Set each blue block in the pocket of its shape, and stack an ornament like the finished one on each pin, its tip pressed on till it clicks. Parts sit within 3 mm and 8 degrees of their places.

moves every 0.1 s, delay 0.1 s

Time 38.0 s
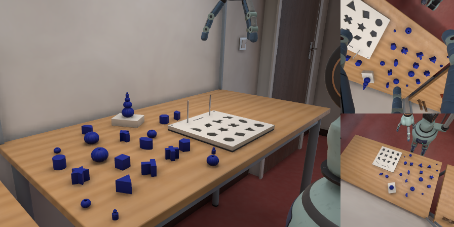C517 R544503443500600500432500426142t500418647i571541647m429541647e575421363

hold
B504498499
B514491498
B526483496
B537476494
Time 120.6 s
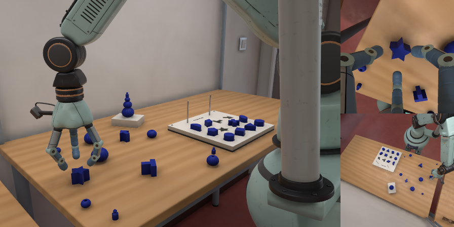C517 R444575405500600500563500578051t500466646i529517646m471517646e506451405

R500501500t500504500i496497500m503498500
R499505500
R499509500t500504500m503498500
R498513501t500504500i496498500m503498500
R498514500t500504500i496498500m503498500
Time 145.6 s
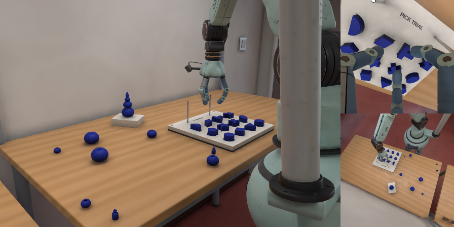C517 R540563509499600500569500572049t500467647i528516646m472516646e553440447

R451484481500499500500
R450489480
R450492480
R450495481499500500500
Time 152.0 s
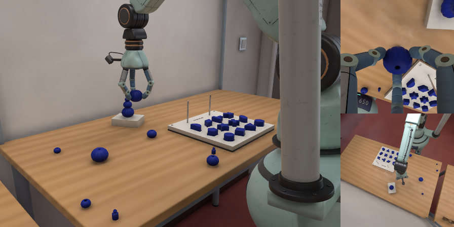C517 R474553486500600500567500574043t500471646i526515646m474515646e527444435

R546500522
R546501522
R546501522
R547501522
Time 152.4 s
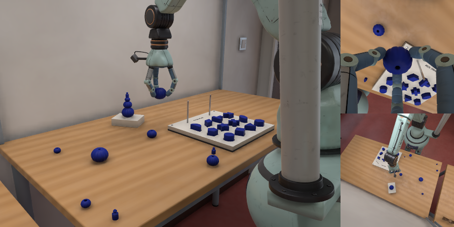C517 R494553496500600500567500574043t500471646i526515646m474515646e536440438

R545502521
R543503520
R535504516
R525505512
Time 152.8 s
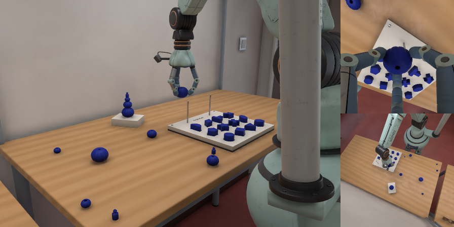C517 R513554505500600500567500574043t500471646i526515646m474515646e544439441

R513504507
hold
R500500500
hold
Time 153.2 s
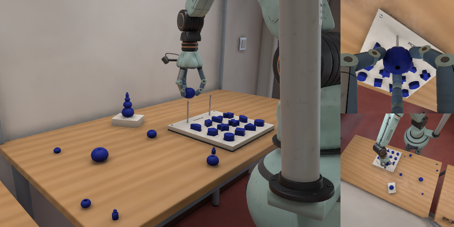C517 R518555507500600500567500574043t500471646i526515646m474515646e546439443

hold
R499502500
R499504500
R499505500
R500506500
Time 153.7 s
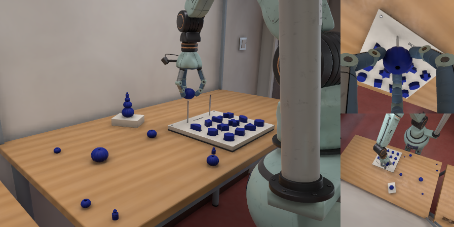C517 R518556507500600500567500574043t500471646i526515646m474515646e545440443

R500507500
R500508500
R500511500
R500515500
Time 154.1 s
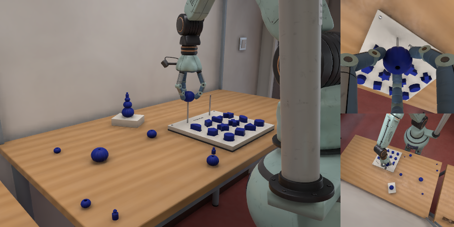C517 R518559507500600500567500574043t500471646i526515646m474515646e545441445

R500519500
R500523500
R500524500
R500524500
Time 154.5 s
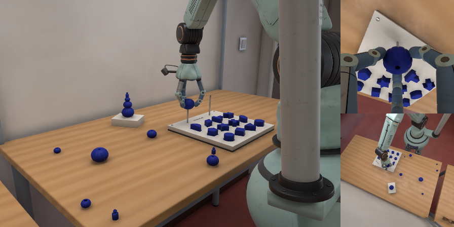C517 R518567507500600500567500574043t500471646i526515646m474515646e543444448

R500522500
R500521500
R500517500
R500512500
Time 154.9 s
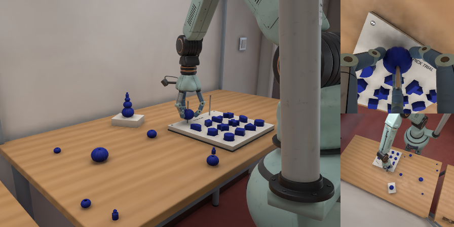C517 R518577507500600500567500574043t500471646i526515646m474515646e541449453

hold
hold
R500501500
hold
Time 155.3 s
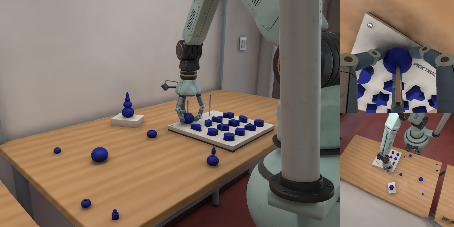C517 R518580507500600500567500574044t500471646i526515646m474515646e540451454

Rt500507498i492495497m507496498
Rt500502499i497498499m503498499
R500500500t500499500i501501500m499500500
Rt500497500i503502500m497501500
Rt500495500i504502500m496502500
Rt500493500i505503500m495503500
R500498500t500495500i503502500m497502500
R500489500
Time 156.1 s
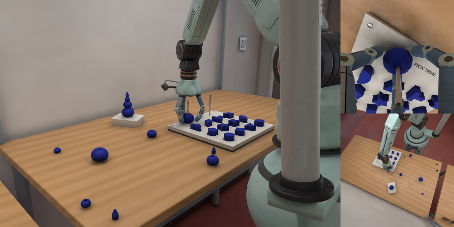C517 R518580507500600500567500574055t500465646i531518646m469517646e540451454

R500477500
R501465500
R499457499
R491461493
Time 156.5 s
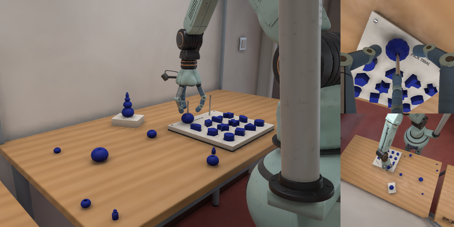C517 R518568507500600501567499574057t500463646i531519646m468518646e542446450

R482468486
R471481478
R463492473
R460500471499499500500
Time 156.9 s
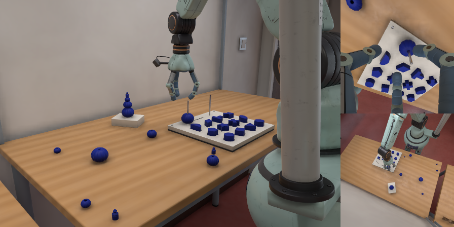C517 R508557500500600501567499574057t500463646i531519646m468518646e543439441

R460504470
R463513471
R466522474
R474533481
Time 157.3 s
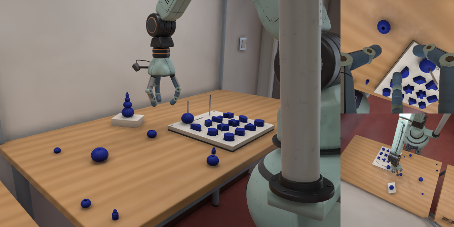C517 R492560487501600500567499574057t500463646i531519646m468518646e536440437

R483539487
R491538493
R497530497
R500516499
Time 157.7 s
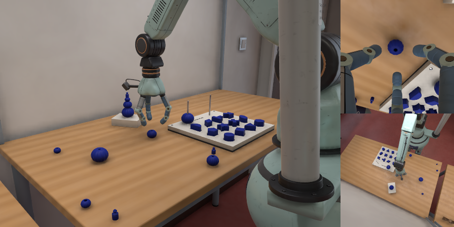C517 R485576482501600500567500574057t500463646i531519646m468518646e527448440

R500505500
hold
R500500500
R500501500t500505500i496497500m504498500
R500505499
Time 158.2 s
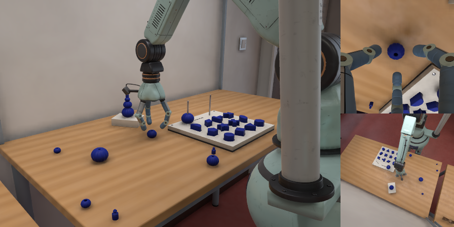C517 R485579482500600500567500574057t500463646i531519646m468518646e525450442

R500509498t500505500m504498500
R500514499t500505500i496498500m504498500
R500515499t500505500i496498500m504498500
R500513500t500505500i496498500m504498500
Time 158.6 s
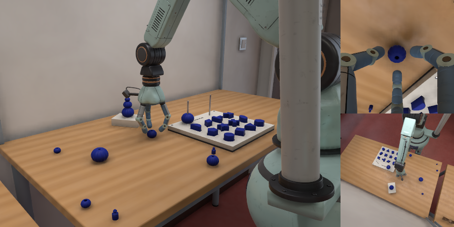C517 R485582482500600500567500574046t500469646i527516646m473516646e524452443

R501509500t500505500i496498500m504498500
R501505500t500505500i496498500m504498500
Rt500505500i496498500m504498500
Rt500505500i496498500m504498500
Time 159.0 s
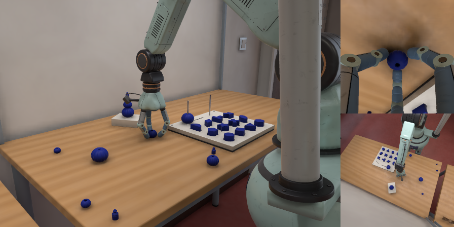C517 R485587482500600500567500574035t500476646i522513646m477513646e522454444

Rt500499500i499499500m504498500
R499498500t500502499i497498499m503498499
R500491500t500506498i493495497m507496497
R500481500t500510496i488494495m510494495
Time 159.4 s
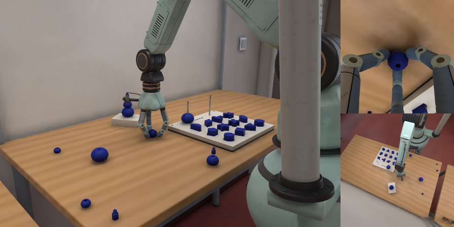C517 R485586482500600500567500574031t500478647i521512647m480512647e522454444

R500468500
R501457501i489494495
R506453504
R513453509t500507497
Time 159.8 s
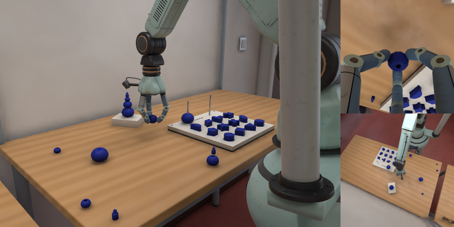C517 R486571482500600500567500574029t500479646i520512646m480512646e527446439

R523460518
R532470525
R537483529
R540492531
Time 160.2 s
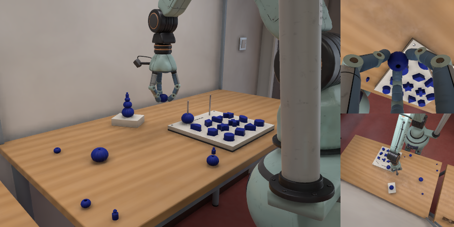C517 R497555490500600500567500574029t500479646i520512646m480512646e537439435

R541499532
R539502530
R532505525
R523508518
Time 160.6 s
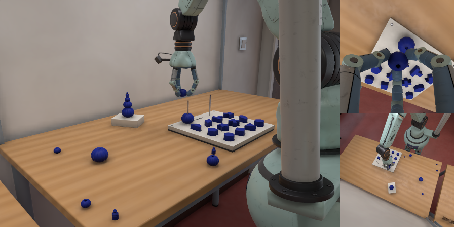C517 R514554504500600499567501574029t500479646i520512646m480512646e544439440

R512506509
hold
hold
hold
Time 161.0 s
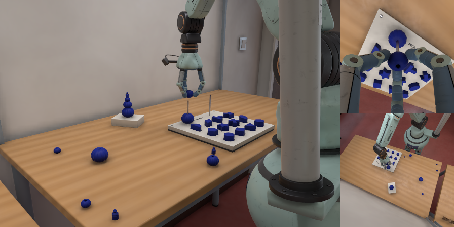C517 R518556507500600500567500574029t500479646i520512646m480512646e546440444

hold
hold
R499502500
R497505500
R498506501
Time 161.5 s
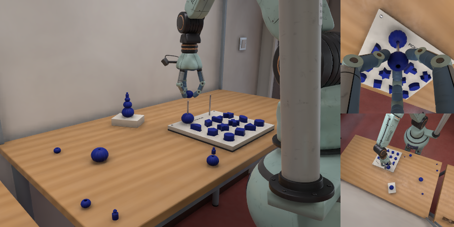C517 R518557507500600500567500574029t500479646i520512646m480512646e545440444

R499506501
R500507500
R500509500
R500512500
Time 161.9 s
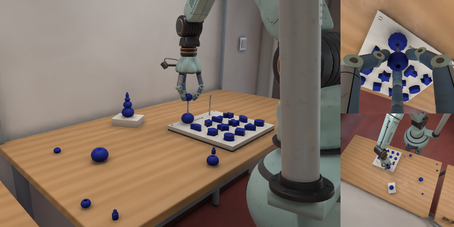C517 R517560507500600500567500574029t500479646i520512646m480512646e544441445

R500516500
R500521500
R500522500
R500519500
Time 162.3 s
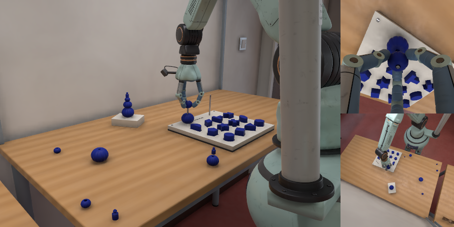C517 R518568507500600500567500574029t500479646i520512646m480512646e543444448

R500514500i491493495
R500507500
hold
hold
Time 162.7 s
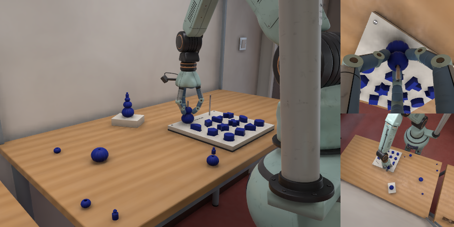C517 R518573507500600500567500574029t500479646i520511646m480511646e541447451

Rt500504499i495497498m505497498
R499499500t500501500i499500500m500500501
Rt500498500i502501500m498501500
Rt500496500i504502500m497502500
Rt500488500i509505500m491505499
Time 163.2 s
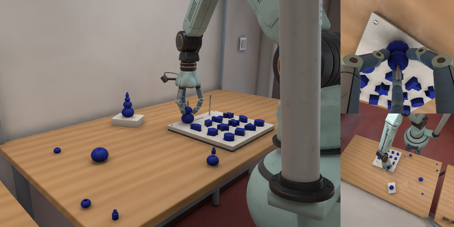C517 R517572507500600500567500574033t500477646i521513646m478513647e541447451

R500498500t500480500i516509500m482510499
R501488500m486508500
R500476499
R495468494i503502500
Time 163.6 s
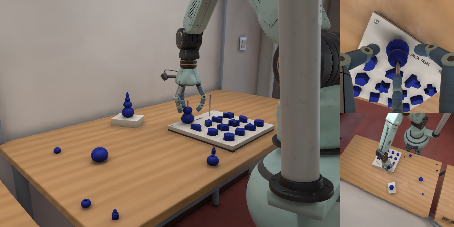C517 R517569507500600500567500574067t500458647i536521646m463521646e542446450

R487466486
R476477475
R467490465
R463498460
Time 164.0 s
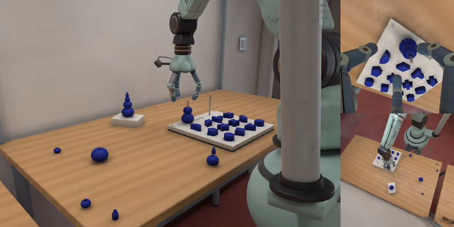C517 R510557499500600500567500574071t500457646i537522646m462522646e543439441

R463499460
R463499460
R463499459
R463500460
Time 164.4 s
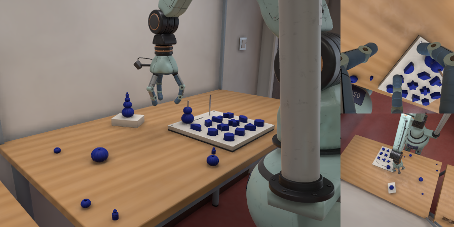C517 R496557484501600500567499574071t500457646i537522646m462522646e538437433

R462500460
R463501460
R464502461
R463504461
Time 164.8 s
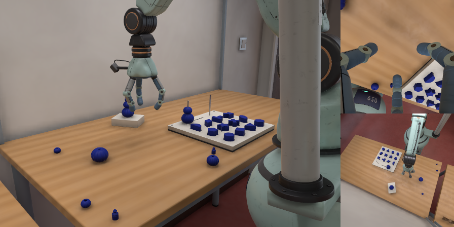C517 R477557464501600500567499574071t500457646i537522646m462522646e532437426

R463507461
R463511461
R465516462
R468523466
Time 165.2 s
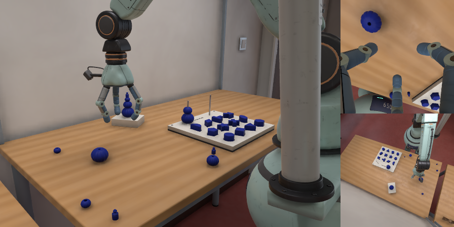C517 R461561447501600500567499574071t500457646i537522646m462522646e523440422

R472529470
R481532480
R490529491
R497518497
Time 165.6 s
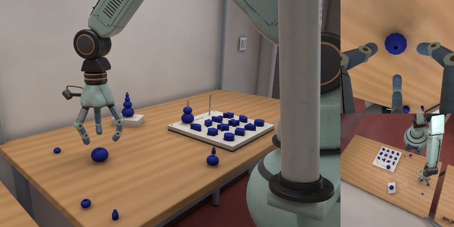C517 R451573436501600500567499574071t500457646i537522646m462522646e512448419

R500506499
hold
hold
R499505501t500505500i496497500m504498500
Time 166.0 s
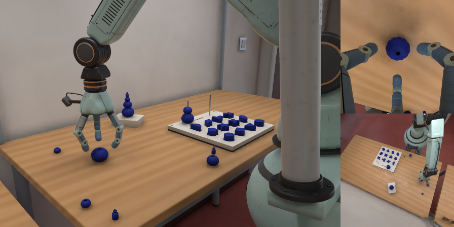C517 R451576435500600500567500574071t500457646i537522646m462522646e509451419

R498511502
R498515502t500505500m504498500
R499517501t500505500i496498500m504498500
R500514500t500505500i496498500m504498500
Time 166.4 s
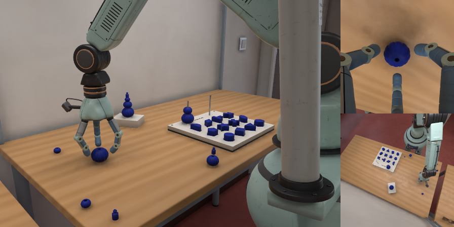C517 R450581436500600500567500574062t500462647i534519646m466520646e507453420

R500510500t500505500i496498500m504498500
R500505500t500505500i496498500m504498500
Rt500505500i496498500m504498500
Rt500505500i496498500m504498500
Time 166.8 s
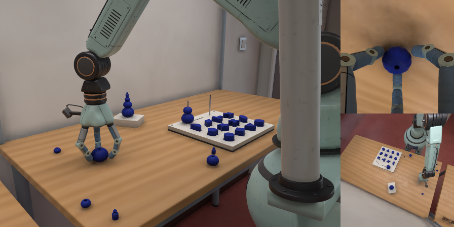C517 R450585436500600500567500574050t500468646i529517646m470517646e505456421

Rt500505500i496498500m504497500
R500498500t500500501i496498500m501499500
R501491501t500503499i497498499m504498499
R502481502t500506497i493495497m508495497
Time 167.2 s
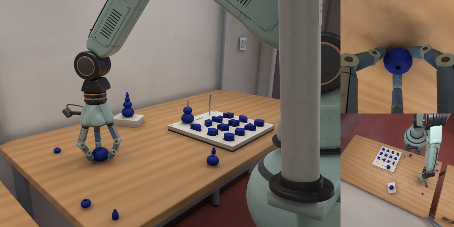C517 R450584436500600500567500574046t500471647i527516647m472516647e505456421

R505468505t500510496i490494496m512493496
R510460510i490494496
R519460518t500508497m511494496
R525463526
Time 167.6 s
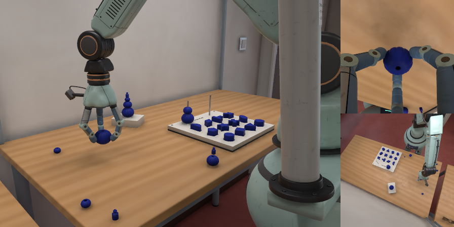C517 R453570439500600500567500574043t500472646i526515646m473515646e512448420

R530470532
R533476534
R535482536
R535486538
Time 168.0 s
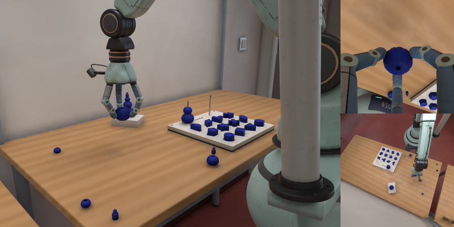C517 R467558453500600500567501574043t500472646i526515646m473516646e525439422

R536490538
R536492538
R537495538
R537497538
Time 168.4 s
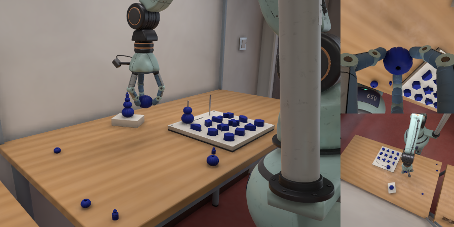C517 R482553470500600499567501574043t500472646i526515646m473516646e534436426

R537498539
R537498539
R537500539
R537500539
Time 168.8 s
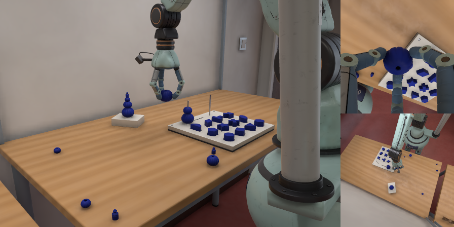C517 R499552487500600499567501574043t500472646i526515646m473516646e540435432

R536500538
R536500538
R536501539
R537501539
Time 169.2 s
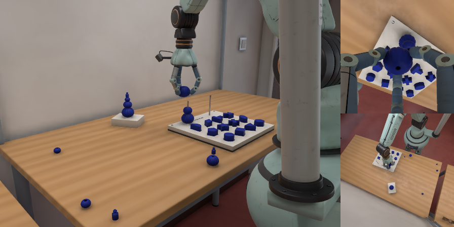C517 R515553503500600499567501574043t500472646i526515646m473516646e545437439

R537501538
R536502538
R536503538
R535503536
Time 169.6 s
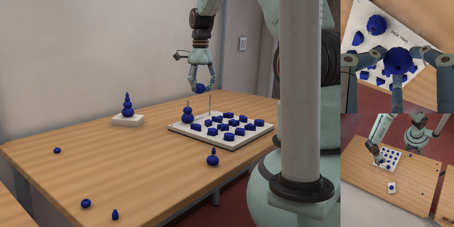C517 R531553520500600499567501574043t500472646i526515646m473516646e550442449

R529504530
R520504522
R510503511
R503501503
